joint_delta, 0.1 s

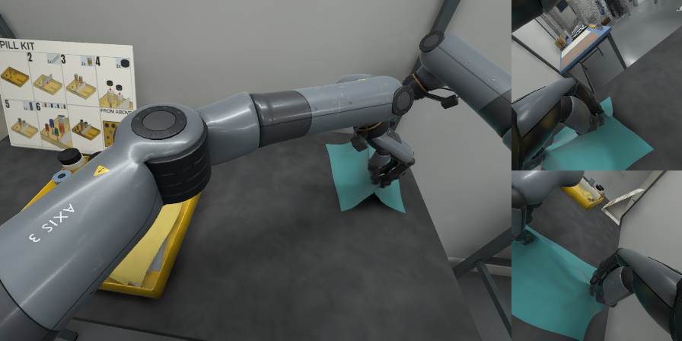R joints 63 63 -47 58 115 -83 -71, 651 -369 74, 1 1 -100, 25 97 1, 0, tips 18 40 121, 24 55 123, 6 43 123, -13 48 121. L joints 99 -4 -76 51 117 -56 -38, 480 -324 73, -1 -1 -100, 24 97 -1, 0, tips 16 -38 123, 24 -51 125, 6 -52 124, -13 -48 121. Torso joints 585. Base. Head -5 46. Camera 131 -7 491, 69 -6 -72, -8 -100 0

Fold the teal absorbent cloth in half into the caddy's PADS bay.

R509506488501510501501500t501511496i500495498m500499499r500500500 L510506493504514503500500t503482493i499516493m500504498r500499500 T523 B500500500 E499500
